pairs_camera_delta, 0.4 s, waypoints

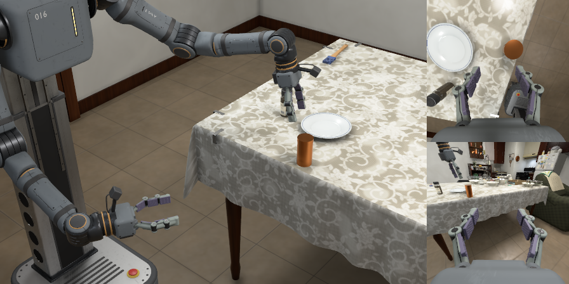R -110 172 1528, 96 -19 22, 29 51 -81, 80. L 257 -95 1854, 25 87 43, -43 50 -75, 74. Camera 1088, -4 -84 -54

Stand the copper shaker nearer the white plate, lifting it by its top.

R: position x=+0 y=+0 z=+0 rotation rx=+0.0 ry=+0.0 rz=-0.1 | L: position x=+2 y=+32 z=-42 rotation rx=-1.6 ry=-14.3 rz=-12.8
